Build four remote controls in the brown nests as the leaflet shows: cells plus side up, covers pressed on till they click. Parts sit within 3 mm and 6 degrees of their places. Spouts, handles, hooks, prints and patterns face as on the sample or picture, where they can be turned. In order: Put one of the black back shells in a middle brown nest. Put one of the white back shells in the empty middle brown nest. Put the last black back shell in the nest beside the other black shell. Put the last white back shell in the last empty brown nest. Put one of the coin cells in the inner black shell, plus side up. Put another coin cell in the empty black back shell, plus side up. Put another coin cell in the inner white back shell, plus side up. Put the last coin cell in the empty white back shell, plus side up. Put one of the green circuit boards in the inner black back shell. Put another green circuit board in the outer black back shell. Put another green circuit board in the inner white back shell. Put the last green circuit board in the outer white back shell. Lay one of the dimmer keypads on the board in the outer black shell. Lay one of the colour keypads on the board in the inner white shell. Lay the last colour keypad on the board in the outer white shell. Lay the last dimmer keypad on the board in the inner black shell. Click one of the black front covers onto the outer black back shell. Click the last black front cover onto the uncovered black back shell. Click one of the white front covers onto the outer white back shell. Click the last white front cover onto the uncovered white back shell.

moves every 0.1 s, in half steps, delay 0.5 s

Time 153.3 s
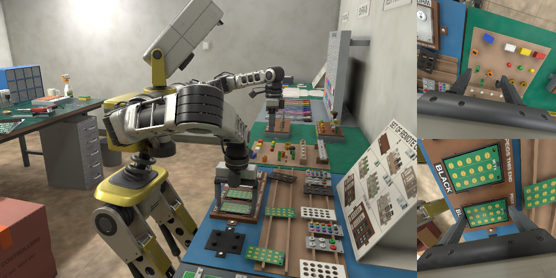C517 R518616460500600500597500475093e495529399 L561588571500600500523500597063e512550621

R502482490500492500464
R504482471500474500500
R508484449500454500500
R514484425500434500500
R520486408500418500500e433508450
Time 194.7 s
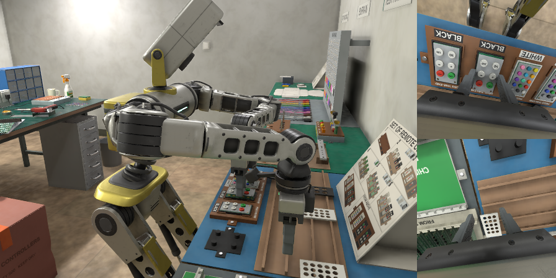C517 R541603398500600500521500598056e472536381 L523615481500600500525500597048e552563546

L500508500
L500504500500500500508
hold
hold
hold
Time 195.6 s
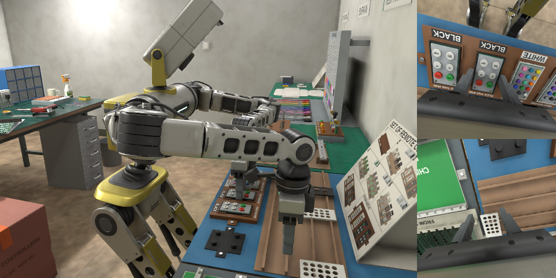C517 R541603398500600500521500598056e472536381 L523616481500600500525500597056e552564547

L507482508500502500508
L522482519500504500500
L540482533500510500500
L558484551500514500500e504478570
L570486563500518500500
L579492569500518500500
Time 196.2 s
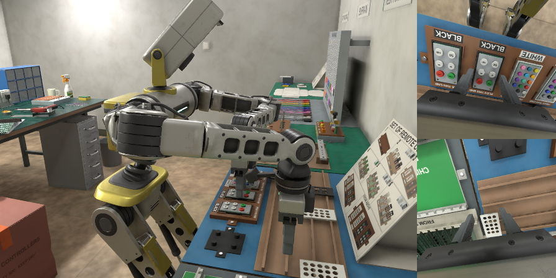C517 R541603398500600500521500598056e472536381 L523614481500600500525500597056e553563547

L581498572500518500500
L583506573501520498500
L581514572501520498500
L574518564500518500500
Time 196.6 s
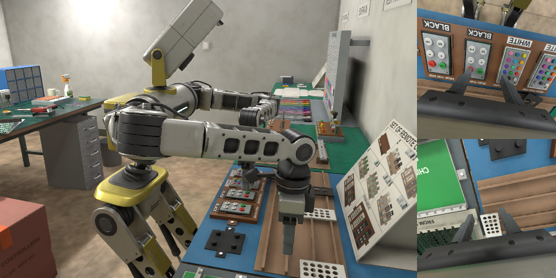C517 R541603398500600500521500598056e472536381 L531610488500600500531500595064e553559556

L563518555500514500500
L543512537503510499500
L522506519
L508502506500502500500
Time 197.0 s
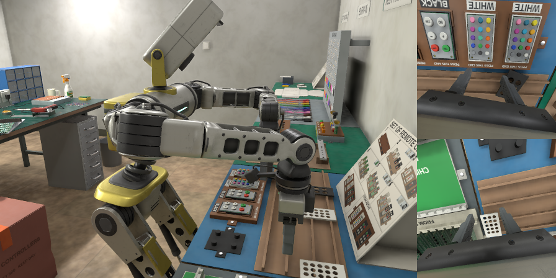C517 R541603398500600500521500598056e472536381 L548610503500600499544501590064e551558575

hold
hold
hold
hold
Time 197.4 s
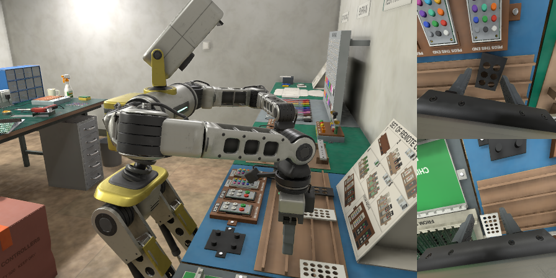C517 R541603398500600500521500598056e472536381 L561613514500600500553500585064e547558585

L500508500
L500514500
L498518499
L498516499
L500512500
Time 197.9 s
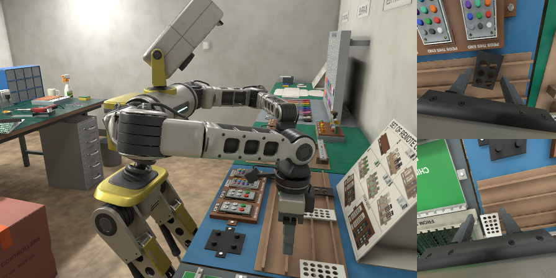C517 R541603398500600500521500598056e472536381 L562613515500600500554500584064e547559586

L500508500
L500504500
L500502500500500500490
hold
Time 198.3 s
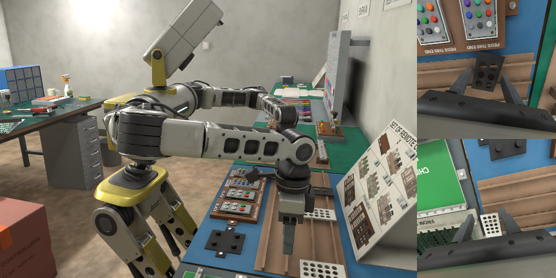C517 R541603398500600500521500598056e472536381 L562616515500600500554500584064e547560586

L500498500
L500492500e501486503
L500482500e501484503
L498474499500502500500
